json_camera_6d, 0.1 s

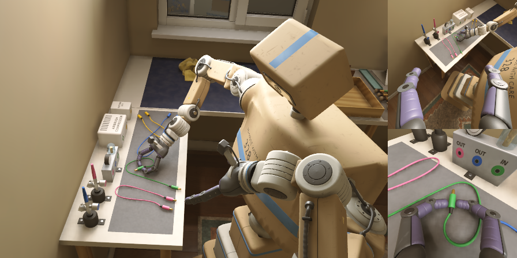R -218 163 1279, -68 74 -1, -59 -53 61, 12, tips 0 -16 129, 0 13 130. L 43 120 742, -45 17 88, 70 -55 46, 126, tips 0 75 146, 0 -74 147. Base. Camera 945, 6 -78 -63
{"right": {"position": [-0.218, 0.163, 1.279], "rotation": [-0.438, -0.418, -0.796, -0.592, -0.532, 0.605], "gripper": 0.012, "thumb": [0.000, -0.016, 0.129], "index": [0.000, 0.013, 0.130]}, "left": {"position": [0.043, 0.120, 0.742], "rotation": [-0.563, -0.817, -0.125, 0.695, -0.550, 0.462], "gripper": 0.126, "thumb": [0.000, 0.075, 0.146], "index": [0.000, -0.074, 0.147]}, "base": [0.000, 0.000, 0.000]}

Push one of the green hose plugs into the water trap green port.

{"right": {"position": [-0.217, 0.164, 1.282], "rotation": [-0.441, -0.414, -0.796, -0.592, -0.532, 0.605], "gripper": 0.006, "thumb": [0.000, -0.013, 0.130], "index": [0.000, 0.009, 0.131]}, "left": {"position": [0.043, 0.119, 0.742], "rotation": [-0.564, -0.816, -0.125, 0.695, -0.551, 0.461], "gripper": 0.126, "thumb": [0.000, 0.075, 0.146], "index": [0.000, -0.074, 0.147]}, "base": [0.000, 0.000, 0.000]}
